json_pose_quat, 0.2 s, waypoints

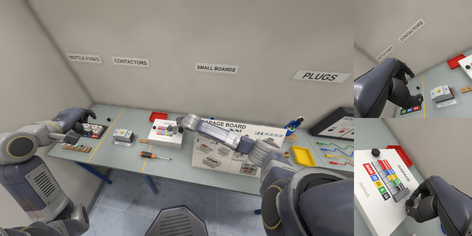R 567 -100 100, 4 0 -100, 99 16 4, 7, tips 15 31 124, 15 62 125, 6 43 70, -10 40 61, -20 39 55. L 467 284 347, 38 -6 -92, -91 14 -39, 32, tips 15 -15 125, 15 -78 126, 7 -44 74, -10 -40 66, -22 -39 59. Base. Camera 112 -12 724, 66 -10 -74, -15 -99 0
{"right": {"position": [0.567, -0.100, 0.100], "rotation": [0.013, 0.649, 0.760, 0.012], "gripper": 0.007, "thumb": [0.015, 0.031, 0.124], "index": [0.015, 0.062, 0.125], "middle": [0.006, 0.043, 0.070], "ring": [-0.010, 0.040, 0.061], "little": [-0.020, 0.039, 0.055]}, "left": {"position": [0.467, 0.284, 0.347], "rotation": [0.129, -0.640, 0.743, -0.149], "gripper": 0.032, "thumb": [0.015, -0.015, 0.125], "index": [0.015, -0.078, 0.126], "middle": [0.007, -0.044, 0.074], "ring": [-0.010, -0.040, 0.066], "little": [-0.022, -0.039, 0.059]}, "base": [0.000, 0.000, 0.000]}

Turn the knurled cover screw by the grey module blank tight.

{"right": {"position": [0.567, -0.099, 0.100], "rotation": [0.014, 0.694, 0.720, 0.010], "gripper": 0.000, "thumb": [0.017, 0.050, 0.118], "index": [0.018, 0.044, 0.118], "middle": [0.006, 0.043, 0.067], "ring": [-0.010, 0.040, 0.058], "little": [-0.020, 0.039, 0.054]}, "left": {"position": [0.467, 0.284, 0.346], "gripper": 0.031, "thumb": [0.015, -0.015, 0.124], "little": [-0.021, -0.039, 0.059]}}
